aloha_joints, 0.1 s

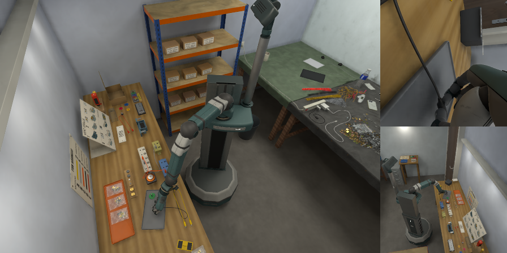R joints 36 79 78 -28 -52, 597 -406 18, 4 -61 -79, 100 6 0, 2, tips 18 34 106, 19 57 108, 6 44 64. Torso joints 794. Base. Camera 1029 -130 1311, -66 -6 -75, -9 100 0
[0.622, 1.384, 1.358, -0.486, -0.915, 0.02, 0.018, 0.034, 0.106, 0.019, 0.057, 0.108, 0.006, 0.044, 0.064, 0.794, 0.000, 0.000, 0.000]

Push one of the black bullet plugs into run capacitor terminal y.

[0.622, 1.345, 1.393, -0.481, -0.915, 0.00, 0.018, 0.036, 0.105, 0.019, 0.054, 0.107, 0.006, 0.044, 0.066, 0.794, 0.000, 0.000, 0.000]
